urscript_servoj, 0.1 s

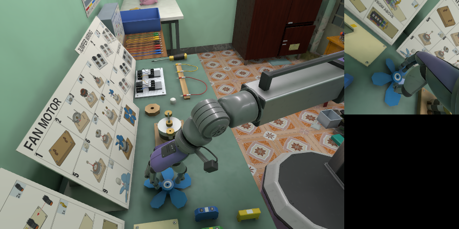R joints -17 90 224 -12 -55 20, 837 217 36, 0 0 -100, 100 1 0, 42, tips 15 19 122, 23 76 122, 6 76 123, -8 31 78, -18 32 71. Torso joints 532. Base. Camera 816 528 538, -2 -76 -65, -99 9 -7
servoj([-0.2881, 1.5787, 0.224, -0.2030, -0.9618, 0.3454])
rq_move(141)
set_thumb([0.015, 0.019, 0.122])
set_index([0.023, 0.076, 0.122])
set_middle([0.006, 0.076, 0.123])
set_ring([-0.008, 0.031, 0.078])
set_little([-0.018, 0.032, 0.071])
set_torso([0.532])
set_base([0.000, 0.000, 0.0000])

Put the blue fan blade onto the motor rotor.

servoj([-0.2883, 1.5710, 0.224, -0.2043, -0.9547, 0.3475])
rq_move(147)
set_thumb([0.015, 0.021, 0.122])
set_index([0.023, 0.075, 0.123])
set_middle([0.006, 0.074, 0.123])
set_ring([-0.008, 0.032, 0.077])
set_little([-0.018, 0.033, 0.070])
